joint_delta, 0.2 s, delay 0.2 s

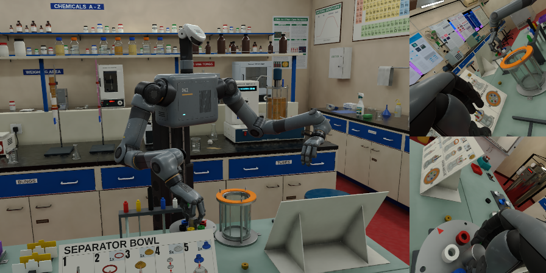R joints -3 25 -1 109 37 -67 -17, 518 -313 195, 0 1 -100, 92 40 0, 21, tips 17 28 123, 25 66 124, 6 65 125, -13 40 60. L joints 7 37 15 93 91 -91 -68, 510 341 281, 11 -33 -94, -31 88 -35, 33, tips 17 -22 123, 26 -71 124, 6 -71 124, -13 -40 67. Torso joints 829. Base. Camera 1495 -996 730, -78 59 -20, 61 79 -2

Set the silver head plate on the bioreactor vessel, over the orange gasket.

R499502502510500493505485t503531488i499484495m500483493r500502497 L498500501502501500500501t500500500i500501500m500500500r500500499 B500500500
